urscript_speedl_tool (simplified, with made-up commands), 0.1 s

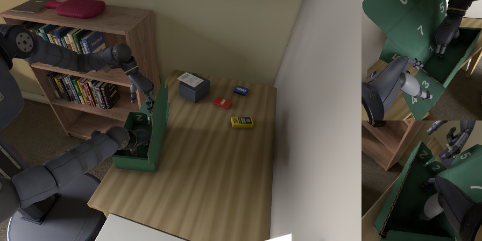R -156 708 533, 13 99 -3, 28 0 96, 71, tips 13 5 124, 23 96 124, 6 86 125, -10 41 60, -21 40 54. L -169 624 711, -7 99 -12, -83 0 56, 83, tips 15 3 125, 24 -95 126, 6 -95 126, -10 -40 66, -21 -39 60. Base. Camera 1505, -1 71 70, 100 1 0

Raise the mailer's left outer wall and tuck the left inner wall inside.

right: speedl(in_tool([0.000, 0.000, 0.000, 0.00, 0.00, 0.00]), a=5)
right: rq_move(106)
right: set_thumb([0.000, 0.000, 0.000])
right: set_index([0.000, 0.000, 0.000])
right: set_middle([0.000, 0.000, 0.000])
right: set_ring([0.000, 0.000, 0.000])
right: set_little([0.000, 0.000, 0.000])
left: speedl(in_tool([-0.145, 0.165, -0.011, 0.19, -0.35, 0.06]), a=5)
left: rq_move(6)
left: set_thumb([0.000, 0.000, 0.000])
left: set_index([0.000, -0.015, -0.004])
left: set_middle([0.000, 0.000, 0.000])
left: set_ring([0.000, 0.000, 0.000])
left: set_little([0.000, 0.000, 0.000])
set_base([0.000, 0.000, 0.00])
